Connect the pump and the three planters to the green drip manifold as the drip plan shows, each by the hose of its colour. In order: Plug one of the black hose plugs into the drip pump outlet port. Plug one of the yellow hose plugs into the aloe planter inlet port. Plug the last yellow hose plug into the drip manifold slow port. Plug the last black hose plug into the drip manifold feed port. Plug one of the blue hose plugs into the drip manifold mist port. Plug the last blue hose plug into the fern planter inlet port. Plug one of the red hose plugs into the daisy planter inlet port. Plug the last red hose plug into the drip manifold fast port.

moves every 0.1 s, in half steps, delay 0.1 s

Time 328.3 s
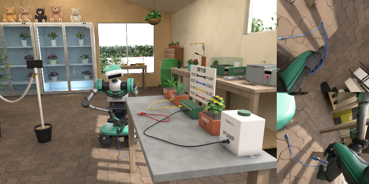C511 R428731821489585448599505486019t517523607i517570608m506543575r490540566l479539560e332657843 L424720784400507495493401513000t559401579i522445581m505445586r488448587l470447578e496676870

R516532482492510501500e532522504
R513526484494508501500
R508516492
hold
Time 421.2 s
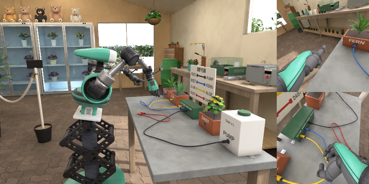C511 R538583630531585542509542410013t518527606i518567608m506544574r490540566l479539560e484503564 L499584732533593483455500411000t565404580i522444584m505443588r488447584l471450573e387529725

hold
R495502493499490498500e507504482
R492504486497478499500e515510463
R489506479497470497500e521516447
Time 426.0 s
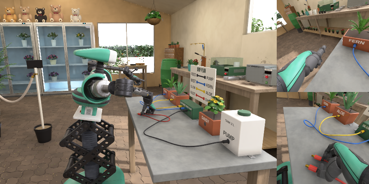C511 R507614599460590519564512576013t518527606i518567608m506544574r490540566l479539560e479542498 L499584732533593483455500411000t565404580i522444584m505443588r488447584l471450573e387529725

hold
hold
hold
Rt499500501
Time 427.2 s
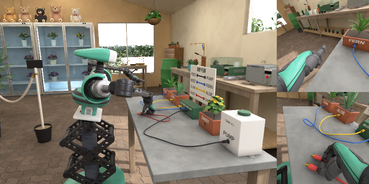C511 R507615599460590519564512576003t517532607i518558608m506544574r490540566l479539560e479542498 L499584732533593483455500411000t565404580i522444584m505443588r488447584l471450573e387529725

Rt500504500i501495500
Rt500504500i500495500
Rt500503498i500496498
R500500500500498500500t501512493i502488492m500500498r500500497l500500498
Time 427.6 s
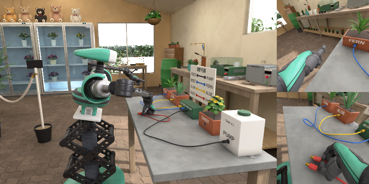C511 R507615599460590519564512576000t517535607i519554609m506544574r490540566l479539560e479542498 L499584732533593483455500411000t565404580i522444584m505443588r488447584l471450573e387529725

Rt503521487i505481486m500500497
Rt503523485i505479484m500500497r500500497l501500497
R500500500m500500497r500500497
R500492500t502519488i504483488m500500497r500500497l501501497
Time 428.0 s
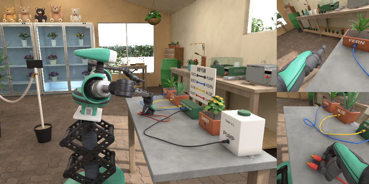C511 R507615599460590518563512577000t518536607i519552608m507544571r490540563l479539557e479542498 L499584732533593483455500411000t565404580i522444584m505443588r488447584l471450573e387529725

R501480497t502515491i503486491m500500497r500500497
R503466497t501511494i502489494m500500497r500500497l500500498
R505456496m500500497r500501497l500500498
R503462497i502489493m500500497l500500498
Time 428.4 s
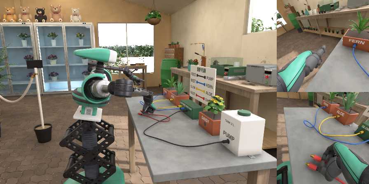C511 R508609599460590518563512577000t518536607i520553608m507544566r490540559l479540553e477541497 L499584732533593483455500411000t565404580i522444584m505443588r488447584l471450573e387529725

R501480497
Rt501512493m500501498r500501498l500501499
R500500500
hold
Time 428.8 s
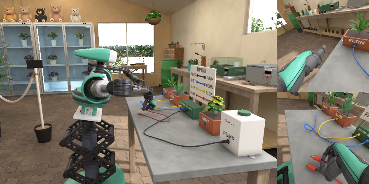C511 R508606599460590518563512577000t518536607i519553608m507545563r490541557l478541552e477541496 L499584732533593483455500411000t565404580i522444584m505443588r488447584l471450573e387529725

R504498494500504500500m500500499r499501499l500501499
R512498482501508497500e486496488
R520498465501516497500
R528498449500522496500
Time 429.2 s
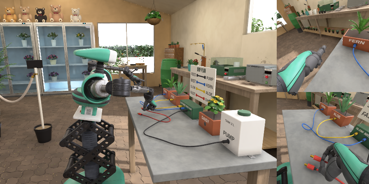C511 R511606594463590522569511571000t518536607i519553608m507545563r490542556l478542551e474541494 L499584732533593483455500411000t565404580i522444584m505443588r488447584l471450573e387529725

R530500439500524496500
R531498435500524496500
R528498434498522496500
R526500434498520496500
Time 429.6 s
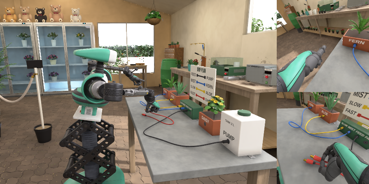C511 R516606583469591527579509560000t518536607i519553608m507545563r490542556l478542551e463546487 L499584732533593483455500411000t565404580i522444584m505443588r488447584l471450573e387529725

R524500435497518497500
R524500433497518499500
R521498432497516499500
R518500431497514499500
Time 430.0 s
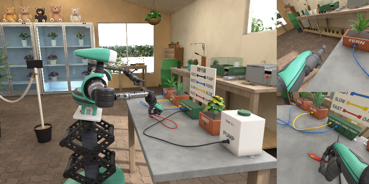C511 R522606567475592530587508549000t518536607i519553608m507545563r490542556l478542551e453551482 L499584732533593483455500411000t565404580i522444584m505443588r488447584l471450573e387529725

R517500432497514499500
R516500430498514501500
R516500430498512501500
R516500430498510501500
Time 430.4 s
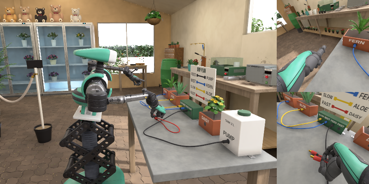C511 R525606555477592531591509541000t518536607i519553608m507545563r490542556l478542551e445555480 L499584732533593483455500411000t565404580i522444584m505443588r488447584l471450573e387529725

R516500430500510500500
R517498432500510500500
R515500433500510500500
R514500431498510501500
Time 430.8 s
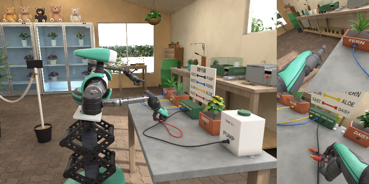C511 R529606539480592533594508534000t518536607i519553608m507545563r490542556l478542551e439557480 L499584732533593483455500411000t565404580i522444584m505443588r488447584l471450573e387529725

R510500437498508501500
R507500451500506500500
R504498470
R503498488
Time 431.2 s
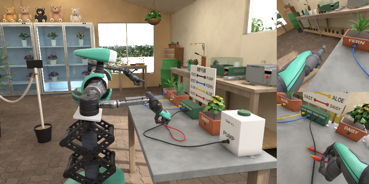C511 R530606531481592534595509530000t518536607i519553608m507545563r490542556l478542551e436558479 L499584732533593483455500411000t565404580i522444584m505443588r488447584l471450573e387529725

R501500497497500499500
R500500500
hold
hold
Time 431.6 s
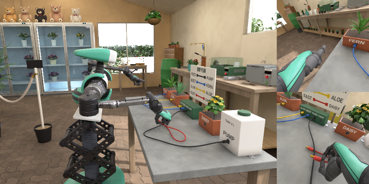C511 R530606530481593533595508530000t518536607i519553608m507545563r490542556l478542551e436558479 L499584732533593483455500411000t565404580i522444584m505443588r488447584l471450573e387529725

R516498471500498500500
R535496444500494500500
R546494430501494502500
R549492436t502514492i503487491r500501500
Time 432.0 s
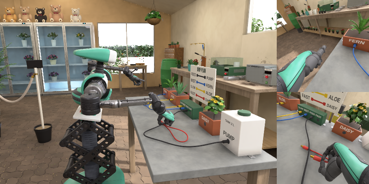C511 R537605519480592533594509534000t518536607i519553608m507545563r490542556l478542551e441556480 L499584732533593483455500411000t565404580i522444584m505443588r488447584l471450573e387529725

R541492450t502517490i503485489
R531492465499500498500t502519489i504483488
R516496482t503521487i505481486
Rt503522485i505480484
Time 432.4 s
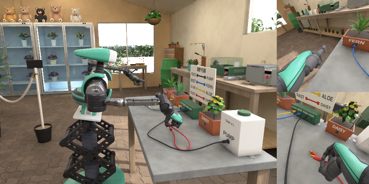C511 R543604513480592533594508534000t518536607i519552608m507545563r490543556l478542551e446554481 L499584732533593483455500411000t565404580i522444584m505443588r488447584l471450573e387529725

hold
Rt503522485
Rt502519488i504483488r500501499
R502498499500502500500t502516490i503485490
R504498500500510500500
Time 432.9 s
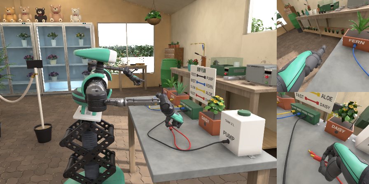C511 R543604513480592533594508533000t518536607i519552608m507545563r490544556l478542551e447554481 L499584732533593483455500411000t565404580i522444584m505443588r488447584l471450573e387529725

R507498501498520501500
R510500502498530501500
R512498503498538501500
R513498505498540501500
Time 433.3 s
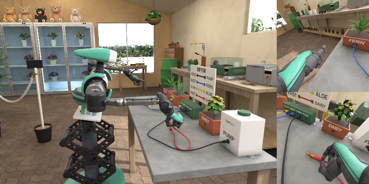C511 R545604513485593534598509518000t518536607i519552608m507545563r490544556l478542551e444554480 L499584732533593483455500411000t565404580i522444584m505443588r488447584l471450573e387529725

R515498504498540501500
R515498504496540502500
R513498505496540502500
R513500505499540503500
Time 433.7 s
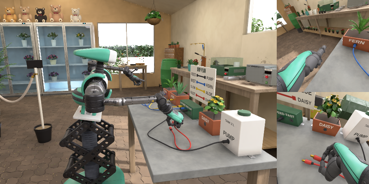C511 R548604514495594535598511485000t518536607i519552608m507545563r490544556l478542551e444554480 L499584732533593483455500411000t565404580i522444584m505443588r488447584l471450573e387529725

R513500505499540503500
R515500504499540503500
R516500506499540503500
R515500504499542503500
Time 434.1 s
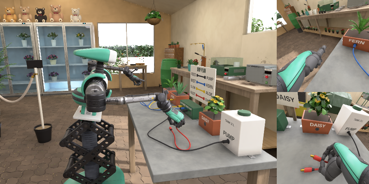C511 R551604515502594534591512461000t518536607i519552608m507545563r490544556l478542551e447553481 L499584732533593483455500411000t565404580i522444584m505443588r488447584l471450573e387529725

R514498507499540503500
R513500505500540504500
R514500507500540504500e537482510
R516502506500540504500e538478512
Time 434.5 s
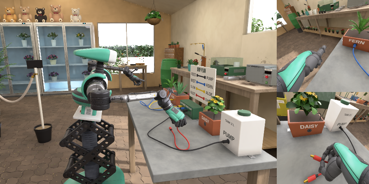C511 R554604516510594532576514436000t518536607i519552608m507545563r490544556l478542551e453551482 L499584732533593483455500411000t565404580i522444584m505443588r488447584l471450573e387529725

R516500506501540502500e540476513
R513502505502540504500e543478514
R515500504500540504500
R515502504500540504500
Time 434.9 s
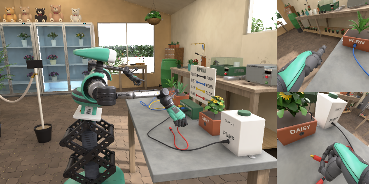C511 R558605517516595528554515417000t518536607i519552608m507545563r490544556l478542551e461546486 L499584732533593483455500411000t565404580i522444584m505443588r488447584l471450573e387529725

R516502506502540504500
R514502507502540504500
R516502506502540504500
R523504508502536504500
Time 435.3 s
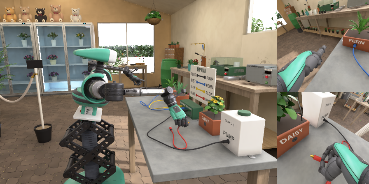C511 R561605518521595522527516405000t518536607i519552608m507545563r490544556l478542551e470543491 L499584732533593483455500411000t565404580i522444584m505443588r488447584l471450573e387529725

R530506509502532504500
R534508507501520502500
R531510506
R519506503500500500500
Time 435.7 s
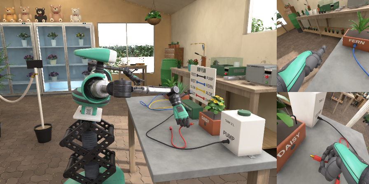C511 R568607519524595519509517402000t517536607i519552608m507545563r490544556l478542551e479542498 L499584732533593483455500411000t565404580i522444584m505443588r488447584l471450573e387529725

R507502501
hold
hold
hold
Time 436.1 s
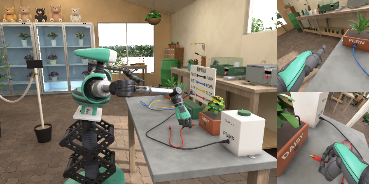C511 R569607519523595519509517402000t517536607i519552608m507545563r490544556l478542551e480542498 L499584732533593483455500411000t565404580i522444584m505443588r488447584l471450573e387529725

hold
R499498498
hold
R499498498
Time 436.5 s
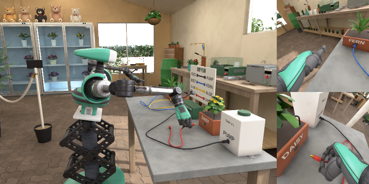C511 R569607519523595519509517402000t517536607i519552608m507545563r490544556l478542551e480542498 L499584732533593483455500411000t565404580i522444584m505443588r488447584l471450573e387529725

hold
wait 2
R514500503501502502500
R530500504501506502500
R543502508501508502500e536494539
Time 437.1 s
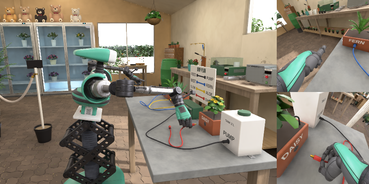C511 R572607519523596519507517402000t517536607i519552608m507545563r490544556l478542551e482542501 L499584732533593483455500411000t565404580i522444584m505443588r488447584l471450573e387529725

R545502509500508500500e538496543
R538500508500506500500e531498537
R524498505500504500500t502518489i503484488
R512500502
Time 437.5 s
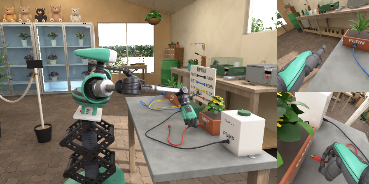C511 R580607520523596518503518402000t517536607i519552608m507545563r490544556l478542551e489542508 L499584732533593483455500411000t565404580i522444584m505443588r488447584l471450573e387529725

hold
hold
hold
hold
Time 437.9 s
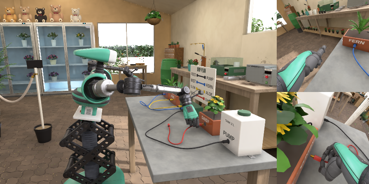C511 R581607521524596518503517402000t517536607i519552608m507545563r490544556l478542551e489542509 L499584732533593483455500411000t565404580i522444584m505443588r488447584l471450573e387529725

hold
R502500499
R506500499
R509500501
R509500501
R510500502
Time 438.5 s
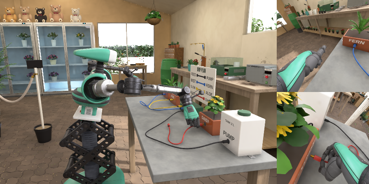C511 R582608520523596518503518402000t517536607i519552608m507545563r490544556l478542551e490542510 L499584732533593483455500411000t565404580i522444584m505443588r488447584l471450573e387529725

R510498502
R508498503
R504496500
R504492500t503518488i504483487
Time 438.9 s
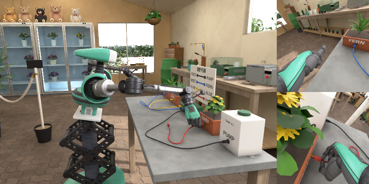C511 R583607521523596518503517402000t517536607i519552608m507545563r490544556l478542551e491542511 L499584732533593483455500411000t565404580i522444584m505443588r488447584l471450573e387529725

R504490500t503520487i504481486
R505490502t504522485i505479484
R508492503t504523484i505479483
R511494504
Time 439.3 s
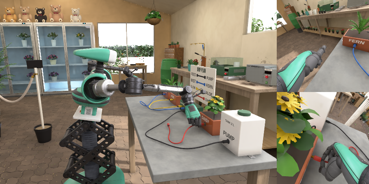C511 R584606521523596517503517402000t517536607i519553608m507545563r490544556l478542551e491542512 L499584732533593483455500411000t565404580i522444584m505443588r488447584l471450573e387529725

R511496506
R512498508
R514498507
R516498506
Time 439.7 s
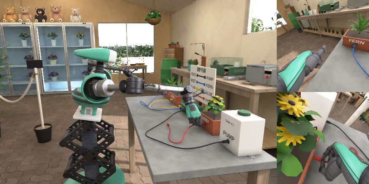C511 R585606521523596517502517402000t516537607i519553608m507545563r490544556l478542551e492543513 L499583732533593483455500411000t565404580i522444584m505443588r488447584l471450573e387529725

R518496506
R520498507
hold
hold
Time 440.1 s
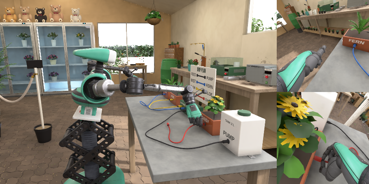C511 R586606521523596517502517402000t516537607i519553608m507545563r490544556l478542551e493543515 L499583732533593483455500411000t565404580i522444584m505443588r488447584l471450573e387529725

hold
hold
R503498503t505521486i505481485m500500501r500499501l500500501
R500498500500500500500t503510493i502493493m500499505l501499503
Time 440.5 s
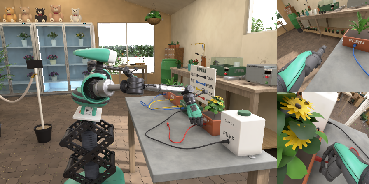C511 R586606521524596518502517402000t516537607i519553608m507545563r490543556l478542551e493543514 L499583732533593483455500411000t565404580i522444584m505443588r488447584l471450573e387529725

R500500500t502497499i499508498m500499510r500498505l501498507
R501498502t501491500i498513499m500500508r500498506l500499505
Rt501489501i497513500m500500506l500499502
R497496499t501491501i499507501l500500502
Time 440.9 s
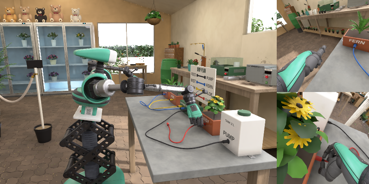C511 R587606521523596518502517402012t517528606i517567607m507544573r490541562l478540557e493543514 L499584732533593483455500411000t565404580i522444584m505443588r488447584l471450573e387529725

R486478497t501497500r500500502
R472460497500496500500t500501500r500500502
R466452497497484497500i500499500r500500502l501500501e464474457
R464458498496472495500r500500502e456478449
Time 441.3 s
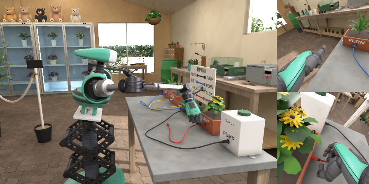C511 R582600521523596518507517402013t517527606i517567608m507543574r490541564l478540559e489540509 L499584732533593483455500411000t565404580i522444584m505443588r488447584l471450573e387529725

R464464502496464495500e451486447
R465474504496462495500l500499501e453496446
R466478506495462493500e449502452
R462484508498462494500e450510454
